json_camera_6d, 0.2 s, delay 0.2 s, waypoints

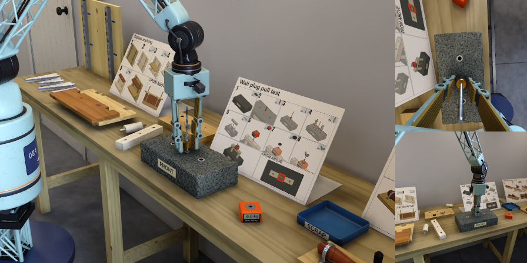R -34 34 1594, 0 92 40, -90 17 -39, 40. Base. Camera 766, 1 -92 -39
{"arm": {"position": [-0.034, 0.034, 1.594], "rotation": [0.429, 0.358, -0.830, -0.904, 0.168, -0.394], "gripper": 0.040}, "base": [0.000, 0.000, 0.000]}

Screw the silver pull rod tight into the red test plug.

{"arm": {"position": [-0.034, 0.034, 1.594], "rotation": [0.886, 0.188, -0.424, -0.463, 0.351, -0.814], "gripper": 0.040}, "base": [0.000, 0.000, 0.000]}
